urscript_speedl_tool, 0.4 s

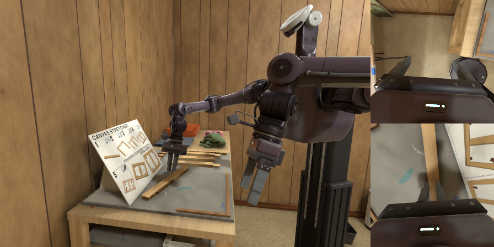R -65 371 916, -15 95 -26, -87 0 49, 16. L 147 232 446, -32 94 -14, 16 19 97, 110. Base. Camera 444, 0 17 99, 100 0 0

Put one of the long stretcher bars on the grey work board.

speedl(in_tool([-0.007, 0.012, 0.023, 0.02, -0.01, -0.05]), a=5) # right
rq_move(130) # right
speedl(in_tool([0.000, 0.001, -0.001, 0.00, 0.00, 0.00]), a=5) # left
rq_move(0) # left
set_base([0.000, 0.000, 0.000])
